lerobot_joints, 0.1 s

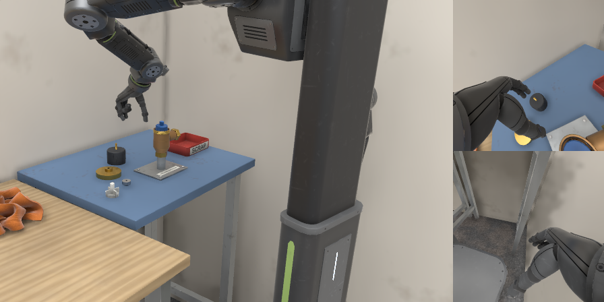R joints -19 10 -4 29 -31 29 59, 106 -242 635, -7 36 -93, 98 -15 -13, 81, tips 13 -10 103, 18 89 104, 3 90 105, -11 90 102, -24 88 86. L joints 78 36 -119 103 31 -58 117, 503 129 981, -4 -18 -98, -95 -31 9, 66, tips 12 0 104, 20 -79 105, 5 -79 105, -9 -34 53, -18 -33 49. Torso joints 932. Base. Camera -701 929 1402, 67 -66 -34, -69 -72 6
{"right_j1.pos": -19.1, "right_j2.pos": 10.2, "right_j3.pos": -3.6, "right_j4.pos": 29.3, "right_j5.pos": -31.5, "right_j6.pos": 29.2, "right_j7.pos": 58.7, "right_grip.pos": 100, "right_thumb_x.pos": 12.6, "right_thumb_y.pos": -10.4, "right_thumb_z.pos": 103.3, "right_index_x.pos": 17.7, "right_index_y.pos": 89.0, "right_index_z.pos": 104.3, "right_middle_x.pos": 3.3, "right_middle_y.pos": 89.6, "right_middle_z.pos": 105.3, "right_ring_x.pos": -10.5, "right_ring_y.pos": 89.9, "right_ring_z.pos": 102.2, "right_little_x.pos": -23.6, "right_little_y.pos": 87.9, "right_little_z.pos": 85.7, "left_j1.pos": 77.9, "left_j2.pos": 36.1, "left_j3.pos": -118.7, "left_j4.pos": 102.7, "left_j5.pos": 31.1, "left_j6.pos": -58.0, "left_j7.pos": 117.4, "left_grip.pos": 82, "left_thumb_x.pos": 12.4, "left_thumb_y.pos": 0.1, "left_thumb_z.pos": 104.3, "left_index_x.pos": 19.9, "left_index_y.pos": -79.0, "left_index_z.pos": 105.1, "left_middle_x.pos": 5.3, "left_middle_y.pos": -78.8, "left_middle_z.pos": 105.4, "left_ring_x.pos": -8.7, "left_ring_y.pos": -34.3, "left_ring_z.pos": 53.1, "left_little_x.pos": -17.9, "left_little_y.pos": -32.5, "left_little_z.pos": 49.2, "t1.pos": 931.6, "forward.pos": 0.0, "left.pos": 0.0, "turn_left.pos": 0.0}

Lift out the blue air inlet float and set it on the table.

{"right_j1.pos": -19.4, "right_j2.pos": 10.3, "right_j3.pos": -3.8, "right_j4.pos": 29.8, "right_j5.pos": -31.5, "right_j6.pos": 28.9, "right_j7.pos": 59.0, "right_grip.pos": 100, "right_thumb_x.pos": 12.5, "right_thumb_y.pos": -10.3, "right_thumb_z.pos": 103.3, "right_index_x.pos": 17.8, "right_index_y.pos": 89.0, "right_index_z.pos": 104.3, "right_middle_x.pos": 3.3, "right_middle_y.pos": 89.6, "right_middle_z.pos": 105.3, "right_ring_x.pos": -10.6, "right_ring_y.pos": 89.9, "right_ring_z.pos": 102.2, "right_little_x.pos": -23.6, "right_little_y.pos": 87.8, "right_little_z.pos": 85.8, "left_j1.pos": 75.7, "left_j2.pos": 42.7, "left_j3.pos": -118.4, "left_j4.pos": 119.5, "left_j5.pos": 15.2, "left_j6.pos": -62.5, "left_j7.pos": 125.6, "left_grip.pos": 83, "left_thumb_x.pos": 12.5, "left_thumb_y.pos": 0.3, "left_thumb_z.pos": 104.3, "left_index_x.pos": 19.9, "left_index_y.pos": -79.2, "left_index_z.pos": 105.0, "left_middle_x.pos": 5.2, "left_middle_y.pos": -78.1, "left_middle_z.pos": 105.4, "left_ring_x.pos": -8.7, "left_ring_y.pos": -34.3, "left_ring_z.pos": 54.6, "left_little_x.pos": -17.6, "left_little_y.pos": -32.6, "left_little_z.pos": 48.8, "t1.pos": 931.1, "forward.pos": -0.1, "left.pos": 0.0, "turn_left.pos": 0.0}
